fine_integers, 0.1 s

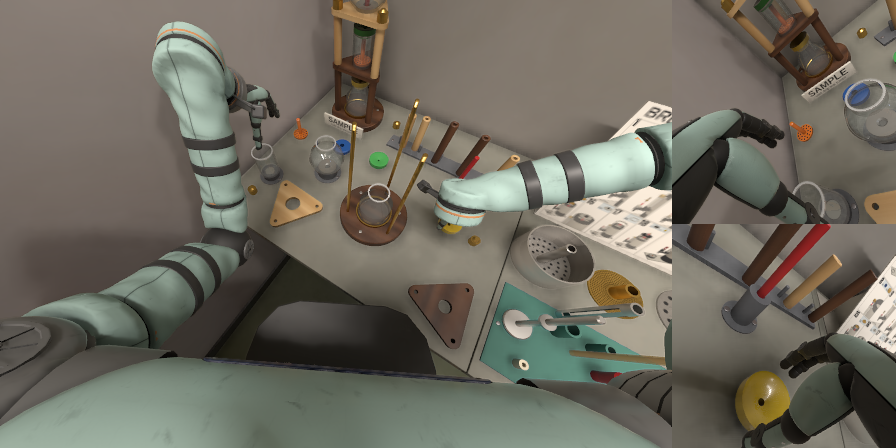R 413 -268 818, 0 0 -100, 51 -86 0, 68, tips 13 -1 105, 18 80 105, 3 80 105. L 531 185 972, 0 0 -100, -99 17 0, 81, tips 13 10 103, 18 -89 104, 3 -90 105. Base. Head 4 55. Camera 141 4 1321, 43 4 -90, 7 -100 -1
41269,-26811,81759,-30281,-8247,45,6826,1283,-115,10470,1780,7976,10540,318,7966,10544,53088,18456,97183,-20280,23987,29,8060,1277,1031,10332,1780,-8902,10426,344,-8950,10525,0,0,0,661,9662

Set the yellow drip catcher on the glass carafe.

41296,-26803,80605,-30282,-8256,21,6827,1289,-110,10473,1775,8018,10534,323,7940,10542,53100,18466,97178,-20285,23991,21,8060,1277,1031,10332,1780,-8901,10427,344,-8950,10525,-4,-19,4,661,9662
